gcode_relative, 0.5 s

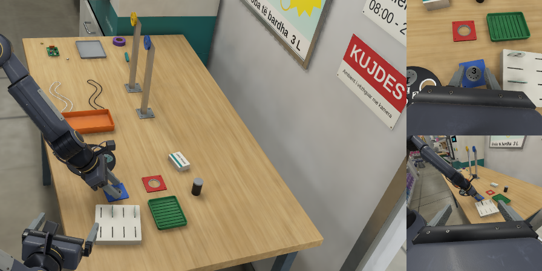R 355 -237 245, 57 78 -27, 81 -59 2, 110. L 589 29 21, 60 -21 -78, -33 -94 0, 47. Camera 126 -936 1109, 48 62 -61, 85 -49 18

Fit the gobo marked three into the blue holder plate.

T2 G91 G1 X-25.7 Y9.2 Z80.5 A-2.1 B-5.4 C0.1 S46.8
